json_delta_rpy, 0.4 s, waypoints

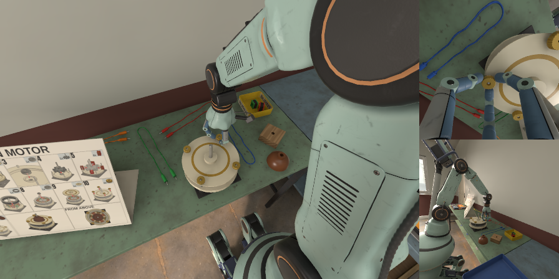R 373 -12 103, 0 0 -100, -40 92 0, 25, tips 0 -21 146, 18 10 147, -18 11 146. Base. Head -25 55. Camera 46 179 623, 52 -24 -82, -42 -91 0

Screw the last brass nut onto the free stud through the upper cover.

{"arm": {"position": {"x": -0.1, "y": 0.1, "z": -0.1}, "rotation": {"roll": 0.0, "pitch": 0.0, "yaw": -22.5}, "grip": 0.05, "thumb": {"thumb_x": 0.0, "thumb_y": 5.5, "thumb_z": -1.5}, "index": {"index_x": -7.9, "index_y": -4.8, "index_z": -3.0}, "middle": {"middle_x": 6.4, "middle_y": -4.4, "middle_z": -2.0}}, "base": {"forward": 0.0, "left": 0.1, "turn_left": 0.0}, "head": {"pan": -0.2, "tilt": -0.1}}
